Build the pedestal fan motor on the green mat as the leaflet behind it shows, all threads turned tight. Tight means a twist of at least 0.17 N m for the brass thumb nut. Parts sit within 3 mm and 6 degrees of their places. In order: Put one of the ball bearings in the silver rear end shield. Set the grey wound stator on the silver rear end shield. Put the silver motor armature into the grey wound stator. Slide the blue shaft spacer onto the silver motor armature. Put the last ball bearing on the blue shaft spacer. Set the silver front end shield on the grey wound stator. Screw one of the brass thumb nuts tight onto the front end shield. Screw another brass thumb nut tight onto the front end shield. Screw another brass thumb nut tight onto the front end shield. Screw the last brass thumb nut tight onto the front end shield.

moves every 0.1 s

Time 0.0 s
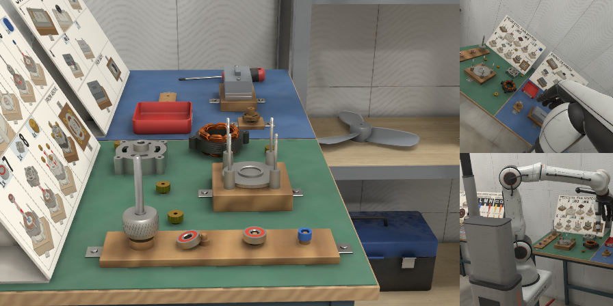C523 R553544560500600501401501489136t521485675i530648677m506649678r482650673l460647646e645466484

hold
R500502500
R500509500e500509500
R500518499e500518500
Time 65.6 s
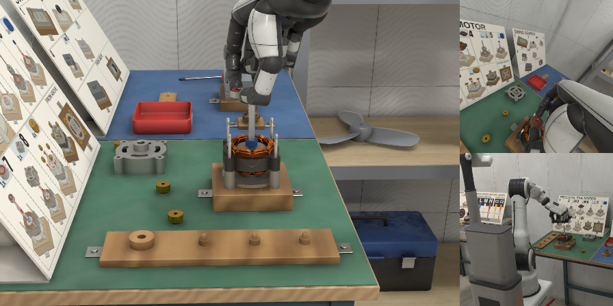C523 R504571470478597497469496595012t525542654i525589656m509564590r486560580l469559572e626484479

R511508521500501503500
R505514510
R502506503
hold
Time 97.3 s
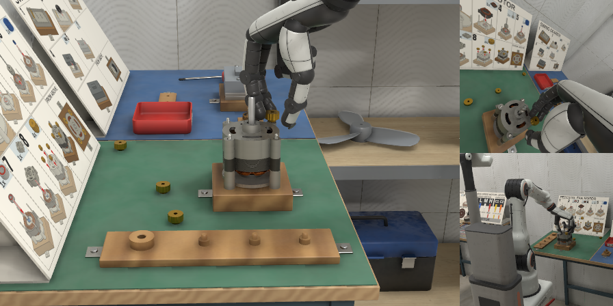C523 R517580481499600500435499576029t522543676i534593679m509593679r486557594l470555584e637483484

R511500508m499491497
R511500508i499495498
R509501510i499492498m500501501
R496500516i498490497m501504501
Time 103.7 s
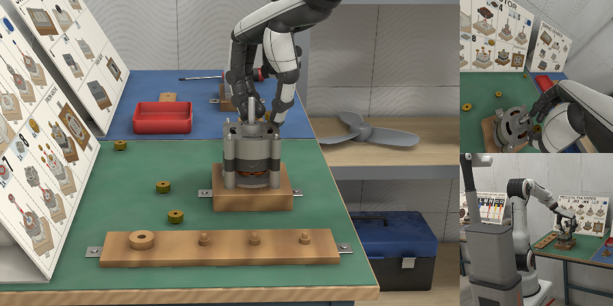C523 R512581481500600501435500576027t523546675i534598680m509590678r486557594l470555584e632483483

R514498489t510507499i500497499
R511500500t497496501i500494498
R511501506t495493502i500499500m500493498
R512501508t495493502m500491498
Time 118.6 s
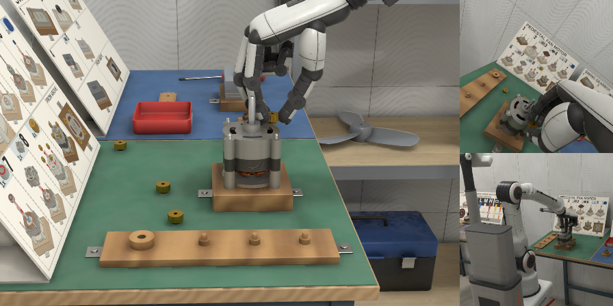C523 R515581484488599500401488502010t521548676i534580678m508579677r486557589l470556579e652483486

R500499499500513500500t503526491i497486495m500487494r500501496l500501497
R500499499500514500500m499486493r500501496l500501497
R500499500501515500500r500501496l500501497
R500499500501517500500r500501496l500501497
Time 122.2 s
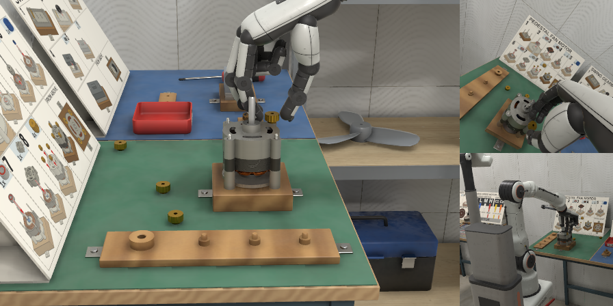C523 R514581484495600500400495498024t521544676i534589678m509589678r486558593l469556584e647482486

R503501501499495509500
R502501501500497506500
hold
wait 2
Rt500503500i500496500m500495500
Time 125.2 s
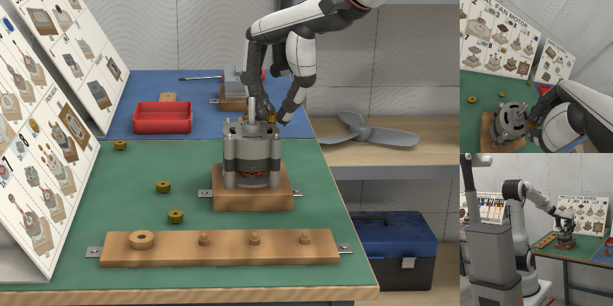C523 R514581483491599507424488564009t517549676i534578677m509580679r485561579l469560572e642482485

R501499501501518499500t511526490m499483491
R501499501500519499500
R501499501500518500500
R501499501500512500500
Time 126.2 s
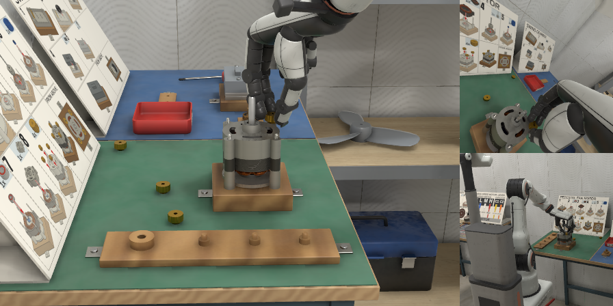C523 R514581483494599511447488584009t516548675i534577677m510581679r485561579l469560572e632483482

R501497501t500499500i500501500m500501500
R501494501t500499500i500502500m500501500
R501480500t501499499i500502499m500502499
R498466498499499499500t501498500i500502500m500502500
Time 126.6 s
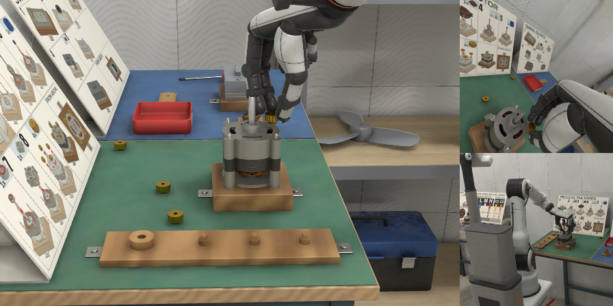C523 R514577483494599511447488584013t516546675i534579677m510582679r485561579l469560572e633483482

R489465490499496499500t502492500i500510500m500510499r500499502l500499502
R480474482499494498500t503489501i499515501m499513500r500497509l501497507
R473493476498492498500t504493501r500498506l501498505
R468509472497490498500t503498501r501496506l501498508
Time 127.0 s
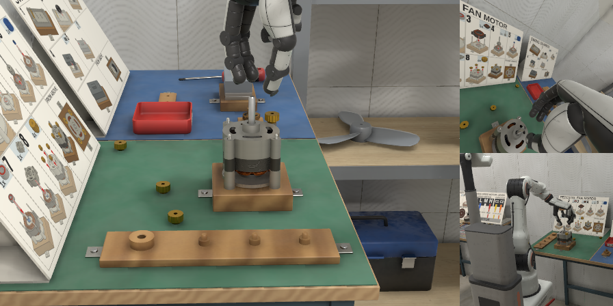C523 R506567476495600508440491580036t519537676i534593678m509595678r486559586l469557578e629484481

R467519471497489498500i500502500r500497505
R468521471497490498500r500498505l501499505
R468523471497490499500t501500500
R468523471497490499500r500501502l501500502
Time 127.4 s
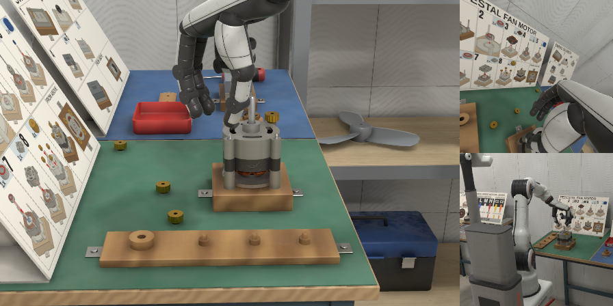C523 R492576463499600504429496570037t521537676i534595678m509596678r486556591l470556583e615488475

R468523471496490499500r500501502
R471521473496490500500r500501502
R482513483l500499500
R495504494499498501500
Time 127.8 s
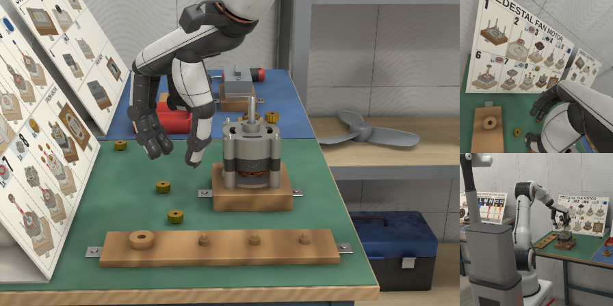C523 R480585452502600501421501561037t521537676i534595678m509596678r486557593l470556585e603494471

hold
hold
R500518501499499501500
R500536501
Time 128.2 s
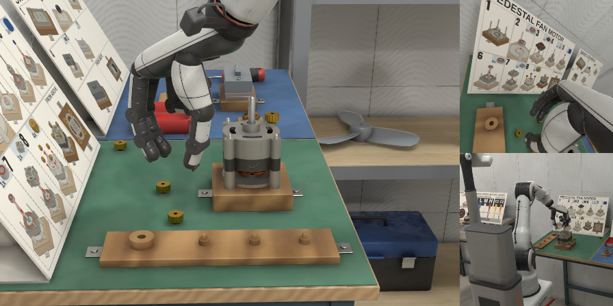C523 R480587452501600500420500560037t521537676i534595678m509596678r486557593l469555585e603494471

R501541501
R501535501
R501529501
R501523501
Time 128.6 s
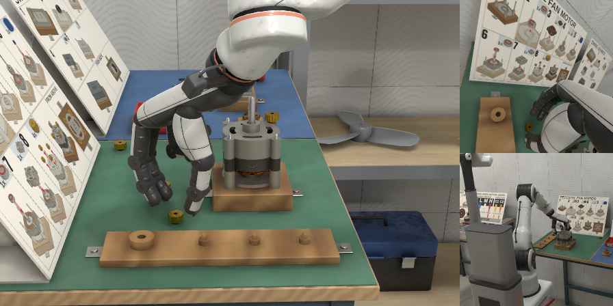C523 R480604452501600500420501560037t521537676i534595678m509596678r486557593l469555585e598497469

R501513501
hold
R501499500500500501500
hold
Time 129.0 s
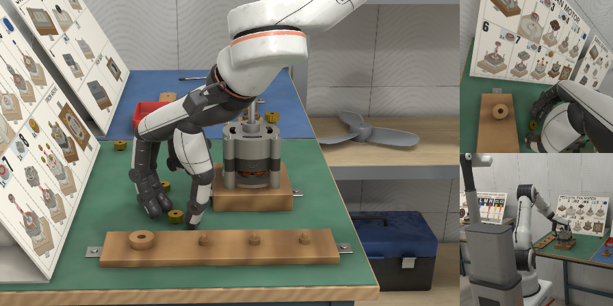C523 R480607452500600500420500560037t521537676i534595678m509596678r486557593l469555585e597497469

hold
Rt500502500i500498500m500496499
Rt500505500i500496500m500494499
Ri500496500
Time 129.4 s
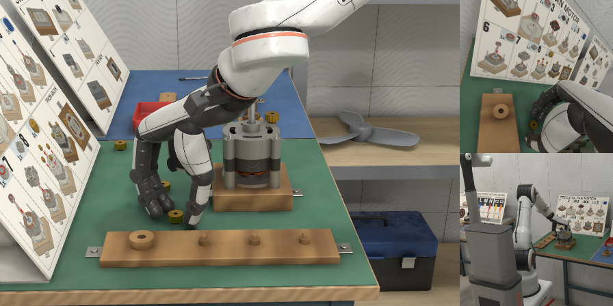C523 R480607452500600500420500560031t521540676i534593678m509592678r486557593l469555585e597497469

Rt500504500i500496500m500495500
Rt500504500i500496500m500496500
Ri500496500m500496500
Rt500504500i500496500m500495500
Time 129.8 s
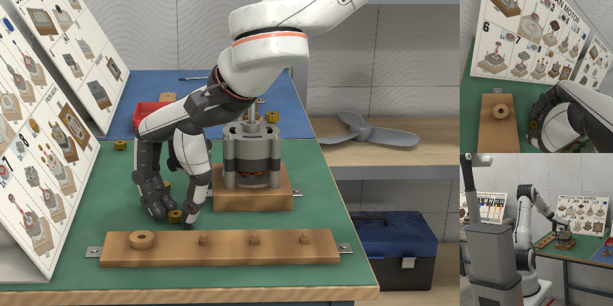C523 R480607452500600500420500560021t522545676i534588678m509587678r486557593l469555585e597497469

Rt500504500i500496500
Rt500504500i500495500m500496500
Rt500504500i500495500m500495500
Rt500499500i500495500m500499500
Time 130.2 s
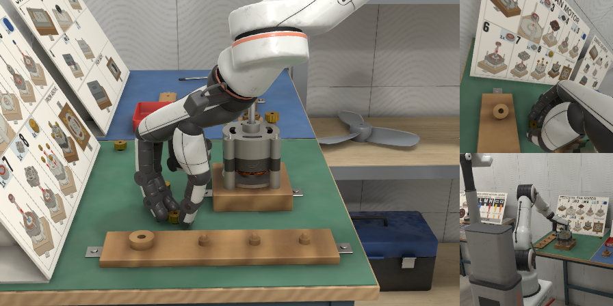C523 R480607452500600500420500560013t522548677i534583678m509582678r486557593l469555585e597497469

Rt500501500i500499500
Rt500506498i499499499m500499499r500500499l501501499
Rt501511497i499498498m500497498r500500496l501501496
R501497501t500508498i499498499m500497499
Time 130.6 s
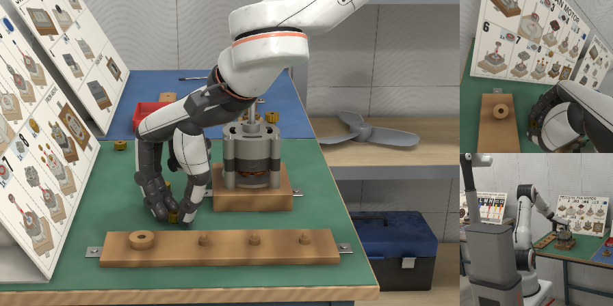C523 R480607452500600500420500560012t522549676i534583678m509583678r486557591l470556582e597497469

R501485502i499497499r500500496l501501496
R502471503m500496499r500500496l501501496
R506462505500498500500i499496499r500501496
R510461508500496500500r500501496l500501497
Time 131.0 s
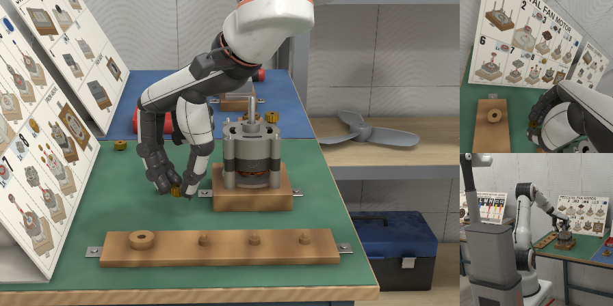C523 R482595453500600500419500558012t522549676i533583678m509582678r486557586l470557578e602494471

R516460513500494500500t500507498r500501496l500501497
R523461518500493499500r500501496l500501497
R528463522500491499500t500509498i500496499m499495498r499501496l500501497
R530467524500490499500i500495499r499501497l500501497
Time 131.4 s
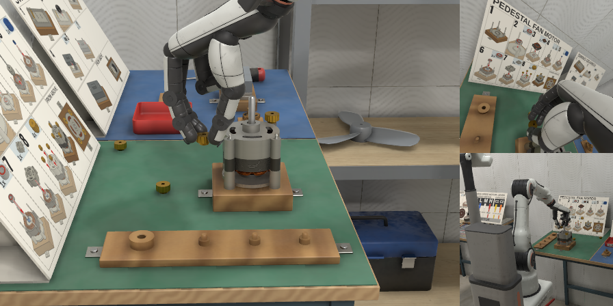C523 R492579461500600500412499548011t522550676i534582678m509582678r486558581l469559574e617487478

R527483521500491500500r499502498
R520500515500493499500
R510506508500497499500r500502499
R503502503
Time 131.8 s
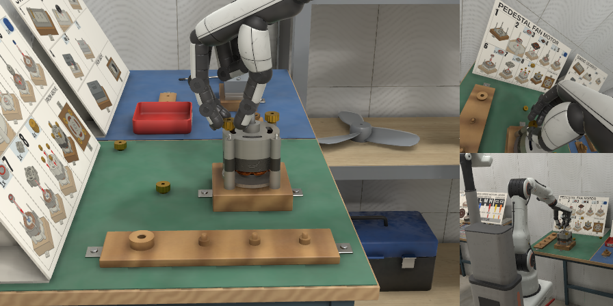C523 R499577466499600500409499541011t522550677i534582678m508582678r486560580l469559572e628484482

hold
hold
R501500500
R501501499
R501502499500500499500
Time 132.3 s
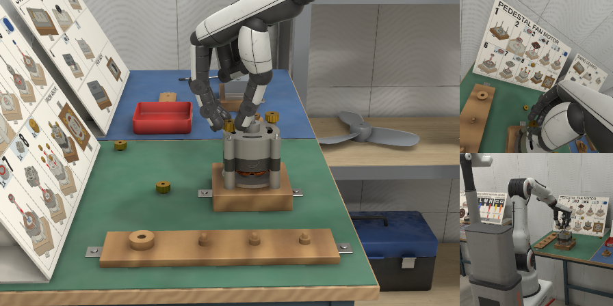C523 R499578466500600500409500541011t522550677i534582678m508582678r486560579l469559572e628484482

R501503500
R501503501
R501502501
R501502500
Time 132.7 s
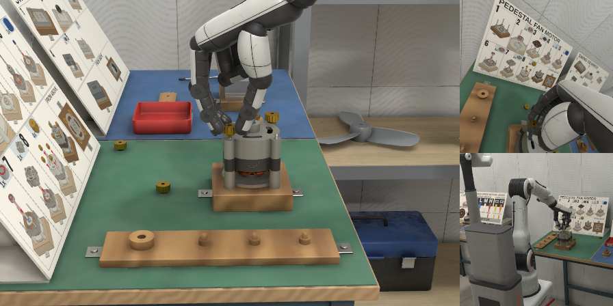C523 R499579466501600500409501541011t522550677i534582678m508582678r486560579l469559572e627484482

R501503500
hold
R501500501t499507498i499497499m500496498
hold
Rt499506498
Rt499507498
Rt500504499i499498499m500498499
R501501501t500501500i501500500m500500501
R501501506t500499500i500501500m500501500
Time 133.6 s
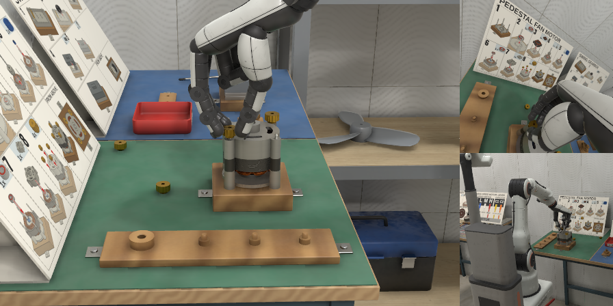C523 R499580466501600500409500541012t522549677i534582678m508582678r486560579l469559572e627484482

R501502515t500498500i500502500m500502500
R498501519500500501500t500498500i499502500m500503500
R493499514t500499500i500502500m500503500
R491499505t500495499i500507500m500506500r500500504l501498504
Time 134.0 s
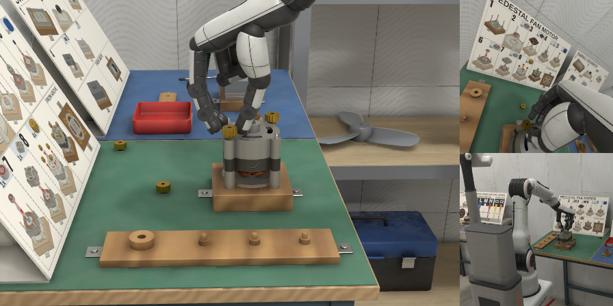C523 R498581472500600500409500541019t522545677i534585678m508585678r486560579l469559572e627484482

R494499496500500500500t500495499r500498505l500498505
R496499492m500504500r500497510l501498508
R496499490l501498506
R495499489r500500505l500500504
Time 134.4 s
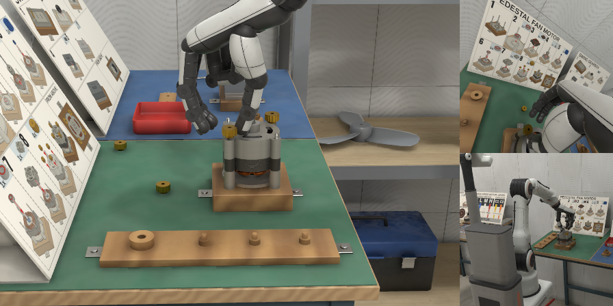C523 R496581470501600500409500541033t516537676i534591678m509590678r486557589l470556580e624485482

R495498488t507505500r500500503l500500502
R495498488t509508499r500500503l500500503
R494499490t509512499
R503499490t506512498r500500502
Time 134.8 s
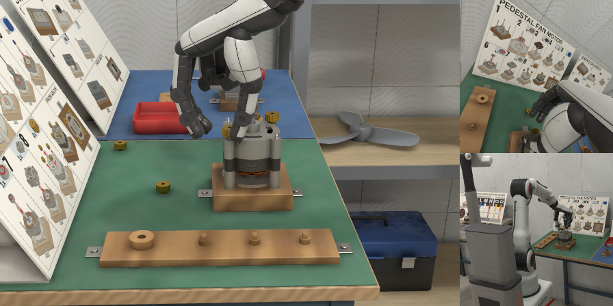C523 R493581465500600500409500541032t523538677i534591678m509591678r486557593l469556584e622485480

R520499488t502510499
R525498492t498502500
R516499502t496497501
R509500509
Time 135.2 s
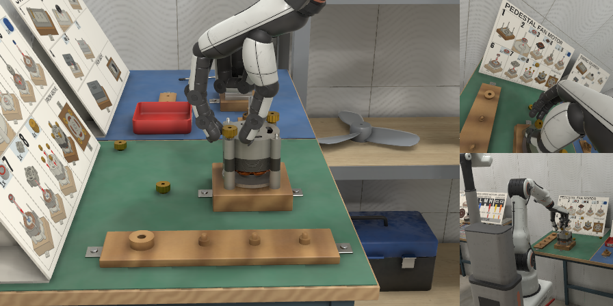C523 R500580462499600501409499540028t523545676i534591678m509598680r486557594l469556584e628484481

R507501512m500492498
R507500512m500490497
R507500512m500490497
R507500513i499497499m500492497
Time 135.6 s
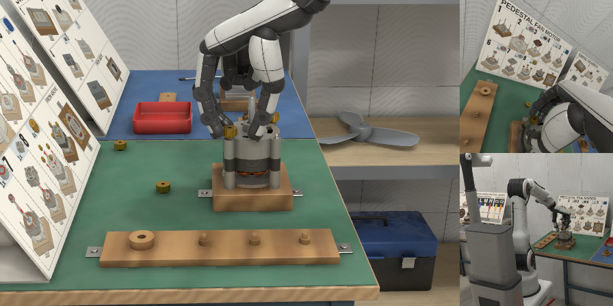C523 R502580466500600500408500540029t522543677i535596679m509589678r486557594l469556584e630483482

R507500513m500498499
R498500512i498491498m500503501
R482500512i498489498
R476500507m500503501
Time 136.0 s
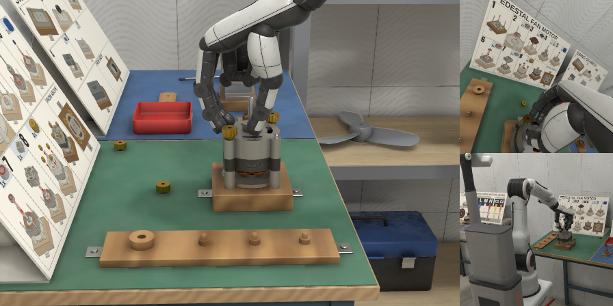C523 R500581471500600500409500541025t522542677i534589678m509589677r486557594l469556584e629484483

R484500499i499500500
R494499492i500503501
R496499490
R496499489t506504499
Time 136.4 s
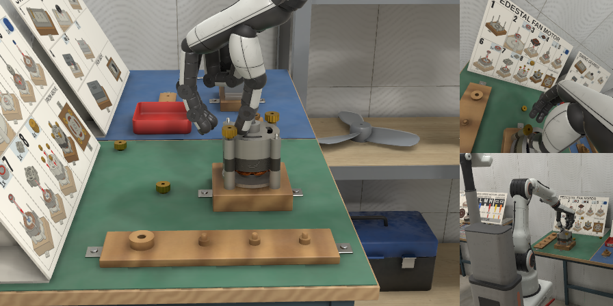C523 R496581469501600500409501541031t515538677i533590678m509590678r486557594l469556584e624485482

R495499489t508506499
R494499489t510509499
R494499490t511512499
R503499490t507514498
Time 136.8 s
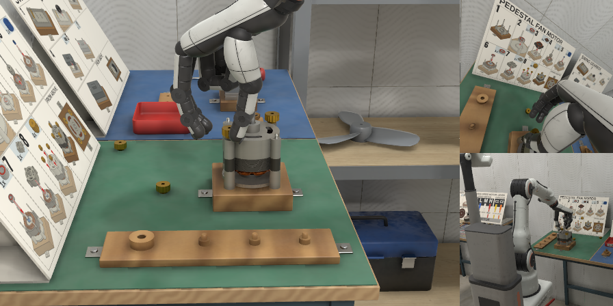C523 R494581465501600500409500541031t524538677i533590678m509590678r486557594l469556584e622485480

R519499488t503511498
R525498492t498501500
R517498502t496496501
R509500509t495495501
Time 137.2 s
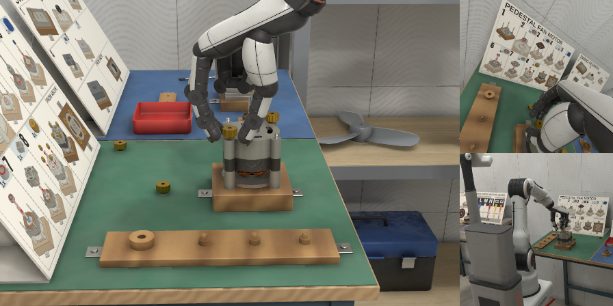C523 R500580462499600500409499540027t524546676i533590678m510598680r486557594l469556584e628484481

R507501512m499492498
R507500512t499498500m499490497
R507500512m499491497
R507500512m499493497
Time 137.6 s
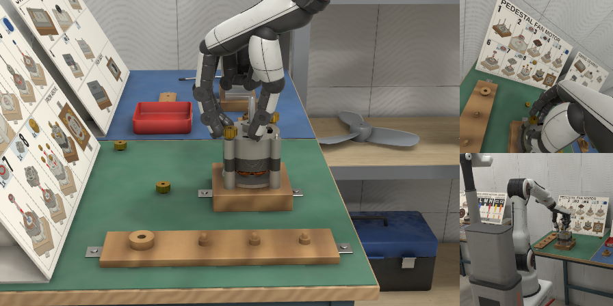C523 R502580466500600500409500540029t521542677i535596679m509589677r486557594l469556584e630483482

R507500513i499494498m500499500
R498500513i499491497m500502501
R482500512i499490497m501503501
R476500506i499493498m500503501
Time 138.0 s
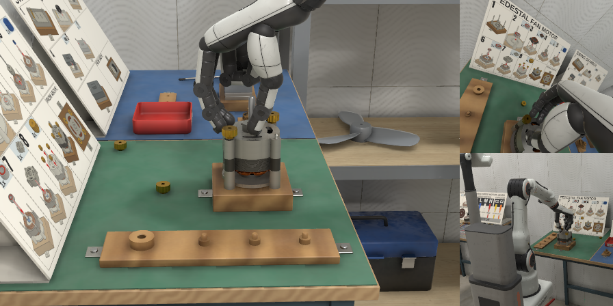C523 R500581471500600500409500541026t521542677i534589677m509589677r486557594l469556584e629484483

R485500498i500500501
R494499492i500503501
R496499490
R496499492t506504500
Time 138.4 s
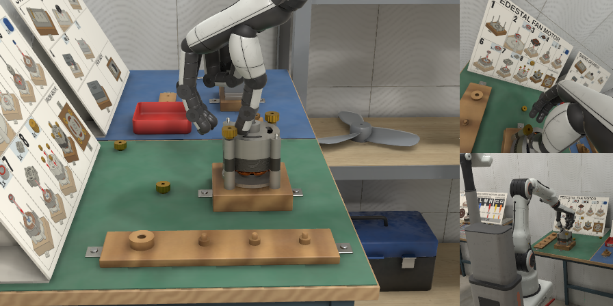C523 R496581469501600500409501541032t515537677i534590678m509591678r486557594l469556584e624485482

Rt508507499
R498499498t510510499
Rt511511498
Rt511513498
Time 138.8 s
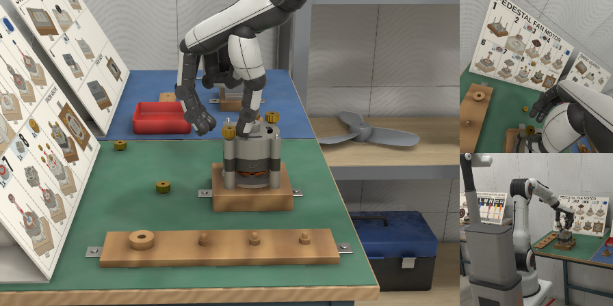C523 R495581468501600500409501541035t517535678i534591678m509591678r486557594l469556584e624485481

Rt511515498
Rt510516497
Rt509518497
Rt507519496
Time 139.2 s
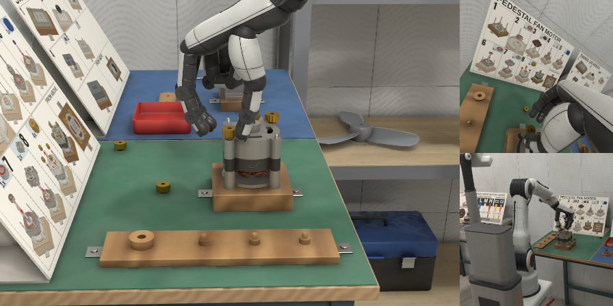C523 R496581468501600500409501541035t523534678i534591678m509591678r486557594l469556584e624485481

R496499497t505521496
R494499494t504522495
R493498492t502522495
R495498493t498517495
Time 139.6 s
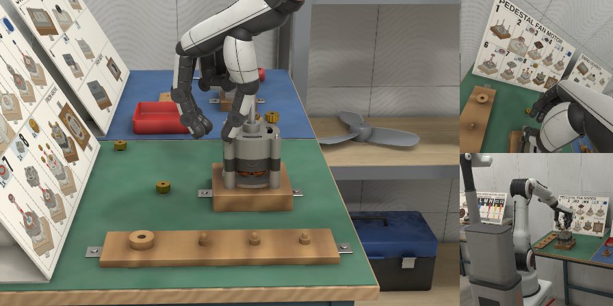C523 R494581465500600500409500541019t530550675i534591678m509591678r486557594l469556584e622485480

R509499491t495507498
R524499488t495493502
R525498495t495486504
R513499505t496487503
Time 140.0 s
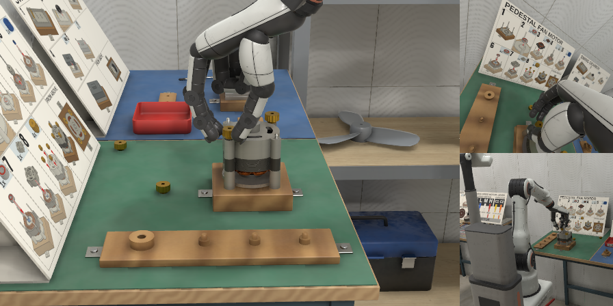C523 R500580461499600500409499541022t523550675i534591678m509597680r486557594l469556584e627484481

R508501511t498492502m500494498
R507501512m500491497
R507500511m500490497
R507500512i500499500m499490497
